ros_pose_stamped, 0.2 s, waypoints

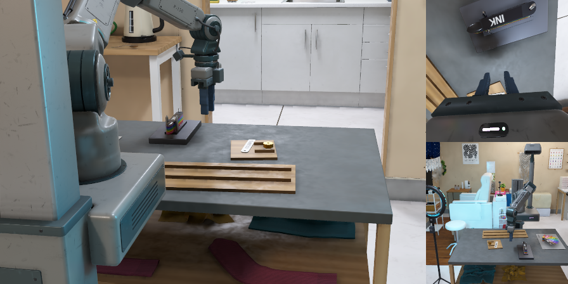R 675 -119 96, -1 0 -100, 98 -21 0, 31. Base. Camera -912 -427 508, 94 17 -30, 18 -98 -2
pose: {position: {x: 0.6755, y: -0.1186, z: 0.0957}, orientation: {x: -0.778, y: -0.628, z: 0.003, w: 0.000}}
gripper: {position: 0.0310}
base: {forward: 0.0000, left: 0.0000, turn_left: 0.000}

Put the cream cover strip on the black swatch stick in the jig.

pose: {position: {x: 0.6623, y: -0.1460, z: 0.0916}, orientation: {x: -0.630, y: -0.776, z: 0.003, w: 0.004}}
